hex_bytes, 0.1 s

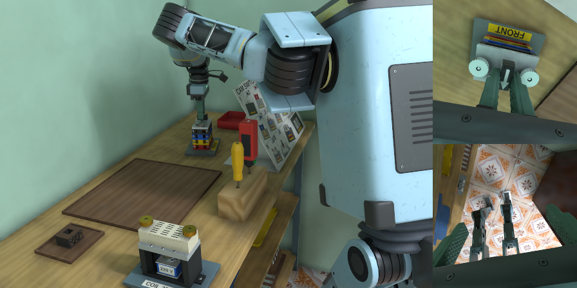R 496 271 1164, 0 100 0, 98 0 18, 110. L -73 440 1292, -1 100 1, -14 1 -99, 15. Base. Camera 572, -2 39 92, 100 4 0

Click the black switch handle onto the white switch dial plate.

800800800800800800000803800819800800800FFD800800800
